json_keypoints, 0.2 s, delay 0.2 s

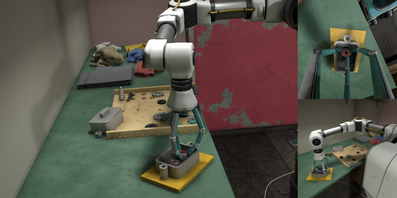R 449 143 48, 2 1 -100, -53 85 0, 25, tips 0 -22 199, 12 7 199, -19 11 199. Base. Camera 443 1108 608, 9 -93 -37, -99 -7 -8
{"arm": {"points": [446.7, 141.8, 168.3, 460.7, 124.2, 48.3, 437.0, 162.6, 48.4], "thumb": [0.0, -21.9, 199.1], "index": [11.7, 6.7, 198.7], "middle": [-18.5, 11.0, 199.0]}, "base": [0.0, 0.0, 0.000]}

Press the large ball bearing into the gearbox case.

{"arm": {"points": [447.1, 141.8, 167.4, 462.5, 121.9, 47.4, 435.9, 164.8, 47.5], "thumb": [0.0, -24.4, 199.3], "index": [13.9, 7.7, 198.8], "middle": [-21.0, 13.1, 199.0]}, "base": [0.1, -0.1, 0.000]}
